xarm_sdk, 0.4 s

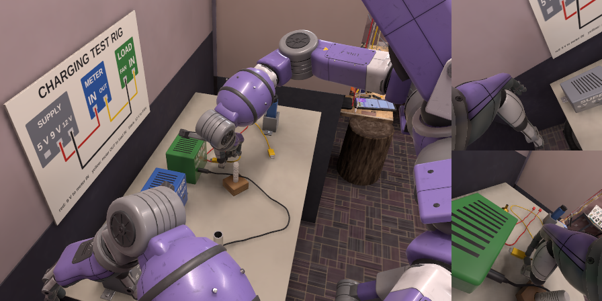R 519 -179 29, 0 -1 -100, -8 -100 1, 0, tips 17 37 106, 19 52 108, 7 45 63, -10 42 56. L 571 335 193, 0 0 -100, -99 -17 0, 96, tips 15 12 123, 21 -106 124, 4 -106 125, -13 -107 122. Base. Camera 295 587 732, 22 -74 -64, -96 -28 0
right.set_servo_cartesian([518.9, -178.9, 29.0, 179.7, 0.2, -4.3])
right.set_gripper_position(0)
right.move_thumb(17.4, 37.3, 106.3)
right.move_index(19.0, 52.3, 107.7)
right.move_middle(6.6, 44.6, 63.2)
right.move_ring(-9.8, 42.2, 56.4)
left.set_servo_cartesian([570.8, 334.9, 192.9, -179.9, 0.0, -80.4])
left.set_gripper_position(850)
left.move_thumb(15.1, 12.0, 123.1)
left.move_index(21.1, -105.7, 124.2)
left.move_middle(4.0, -106.2, 125.3)
left.move_ring(-12.5, -106.9, 121.5)
base.move(0.0, 0.0, 0.0)

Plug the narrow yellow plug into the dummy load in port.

right.set_servo_cartesian([528.1, -177.6, 27.4, 181.5, -2.8, -7.3])
right.move_thumb(18.4, 43.4, 103.1)
right.move_index(20.4, 46.6, 104.3)
right.move_middle(6.6, 44.2, 63.2)
right.move_ring(-9.8, 41.4, 56.9)
left.set_servo_cartesian([570.7, 335.2, 192.6, -179.9, 0.0, -80.4])
base.move(0.2, 0.0, 0.0)
